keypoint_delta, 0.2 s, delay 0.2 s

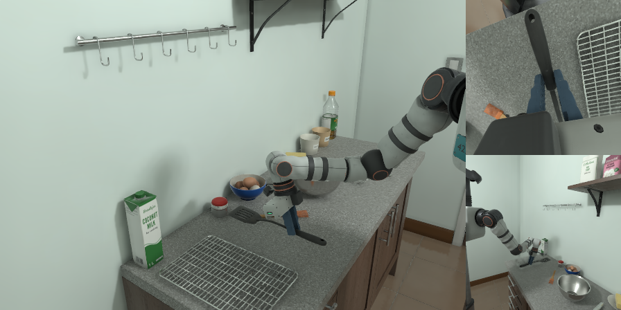R 173 624 940, 25 95 -19, -60 0 -80, 20. Camera 721, -1 38 93, 100 3 0

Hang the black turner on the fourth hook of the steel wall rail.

R485474503477502481497502515
